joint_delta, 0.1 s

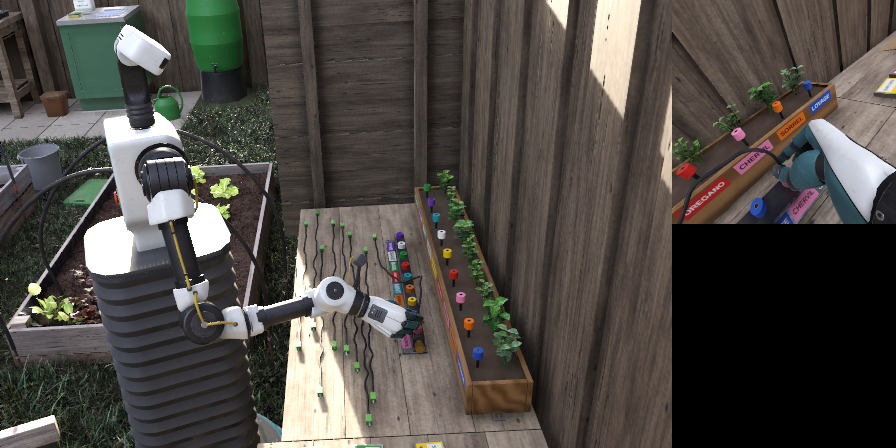R joints -4 26 95 -20 -36 121, 519 -425 87, 82 23 -53, 28 -96 0, 0, tips 15 37 125, 16 55 126, 6 44 74, -10 40 66, -21 39 59. Torso joints 420. Base. Camera -81 -1641 1066, 28 84 -47, 94 -35 -6

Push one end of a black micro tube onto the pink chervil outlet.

R500499499499501500500t500514495i503485494m500500498r500500498l500501498 B500500500
